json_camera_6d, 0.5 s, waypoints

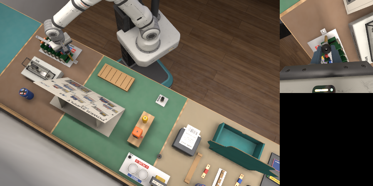R -437 -251 1276, -1 31 95, -77 60 -21, 25. Base. Camera 2080, 0 -31 -95
{"arm": {"position": [-0.437, -0.251, 1.276], "rotation": [0.636, 0.734, -0.237, -0.771, 0.602, -0.206], "gripper": 0.025}, "base": [0.000, 0.000, 0.000]}

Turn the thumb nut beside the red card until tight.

{"arm": {"position": [-0.438, -0.251, 1.276], "rotation": [-0.528, 0.806, -0.268, -0.849, -0.503, 0.160], "gripper": 0.019}, "base": [0.000, 0.000, 0.000]}
